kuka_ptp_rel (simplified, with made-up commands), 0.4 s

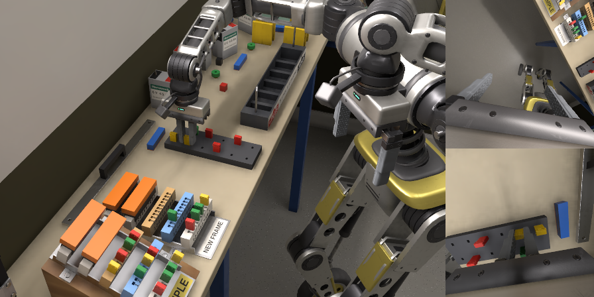R joints 88 53 -99 103 -94 79 0, 441 -240 898, 0 0 -100, 77 -64 0, 17. L joints -4 128 39 112 -42 100 -138, 298 272 1221, 0 0 -100, 0 -100 0, 110. Torso joints 418. Base. Camera 688 782 1735, -24 -73 -64, -95 32 0

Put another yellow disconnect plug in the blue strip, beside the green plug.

R: PTP_REL {A1 5.30, A2 -4.67, A3 3.99, A4 -1.27, A5 5.21, A6 7.15, A7 2.80}
R: GRIP(0.0)
L: PTP_REL {A1 -0.07, A2 -0.09, A3 -0.07, A4 -0.07, A5 -0.10, A6 0.01, A7 -0.11}
